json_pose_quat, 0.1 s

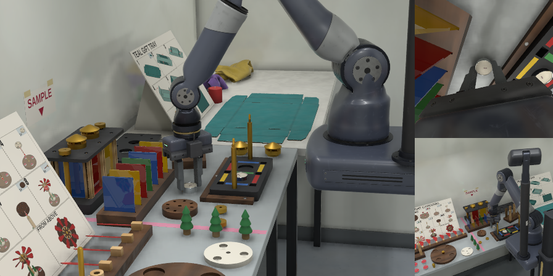R 451 116 21, 0 0 -100, -73 -68 0, 36. Base. Camera 36 1616 620, 23 -93 -30, -97 -23 -3
{"arm": {"position": [0.451, 0.116, 0.021], "rotation": [0.001, 0.916, -0.400, -0.002], "gripper": 0.036}, "base": [0.000, 0.000, 0.000]}

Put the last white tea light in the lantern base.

{"arm": {"position": [0.450, 0.114, 0.031], "gripper": 0.031}}
